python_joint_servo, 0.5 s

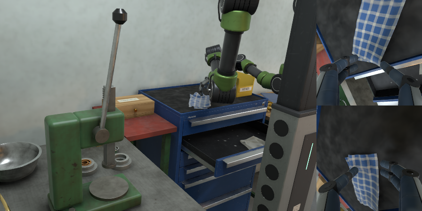R joints 7 4 99 54 -67 118, 587 -160 1016, 27 29 -92, -60 -69 -40, 50, tips 0 -34 145, 12 33 147, -12 33 147. L joints -33 6 109 22 -107 98, 444 -11 1036, 26 21 -94, -47 -82 -31, 50, tips 0 34 145, 12 -33 147, -12 -33 147. Torso joints 785. Base. Camera -721 1038 1489, 80 -50 -33, -52 -85 6
right.servo_j([0.130, 0.067, 1.725, 0.935, -1.165, 2.061])
right.gripper.move(0.050)
right.move_thumb(0.000, -0.034, 0.145)
right.move_index(0.012, 0.033, 0.147)
right.move_middle(-0.012, 0.033, 0.147)
left.servo_j([-0.577, 0.104, 1.906, 0.391, -1.864, 1.711])
left.gripper.move(0.050)
left.move_thumb(0.000, 0.034, 0.145)
left.move_index(0.012, -0.033, 0.147)
left.move_middle(-0.012, -0.033, 0.147)
torso.move(0.785)
base.move(0.000, 0.000, 0.000)

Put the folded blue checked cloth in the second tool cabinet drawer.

right.servo_j([0.129, 0.093, 1.827, 0.854, -1.290, 2.116])
right.move_middle(-0.012, 0.033, 0.146)
left.servo_j([-0.488, 0.070, 2.031, 0.449, -1.722, 1.910])
left.move_middle(-0.012, -0.033, 0.146)
